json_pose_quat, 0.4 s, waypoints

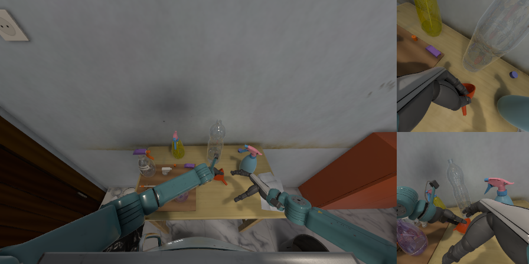R 342 -163 157, 6 85 -53, 100 -7 0, 96, tips 15 -12 123, 24 106 124, 6 106 126. L 440 -119 77, 12 -80 -58, -53 -55 64, 0, tips 16 -39 124, 20 -52 125, 4 -53 125. Base. Head 0 46. Camera 104 0 742, 70 0 -72, 0 -100 0
{"right": {"position": [0.342, -0.163, 0.157], "rotation": [0.330, -0.641, -0.596, -0.354], "gripper": 0.096, "thumb": [0.015, -0.012, 0.123], "index": [0.024, 0.106, 0.124], "middle": [0.006, 0.106, 0.126]}, "left": {"position": [0.440, -0.119, 0.077], "rotation": [0.419, 0.862, -0.222, 0.180], "gripper": 0.000, "thumb": [0.016, -0.039, 0.124], "index": [0.020, -0.052, 0.125], "middle": [0.004, -0.053, 0.125]}, "base": [0.000, 0.000, 0.000], "head": [0.000, 0.801]}

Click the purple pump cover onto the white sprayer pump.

{"left": {"position": [0.440, -0.117, 0.068], "rotation": [0.415, 0.863, -0.221, 0.185], "thumb": [0.016, -0.053, 0.119], "index": [0.020, -0.044, 0.122], "middle": [0.005, -0.047, 0.123]}}
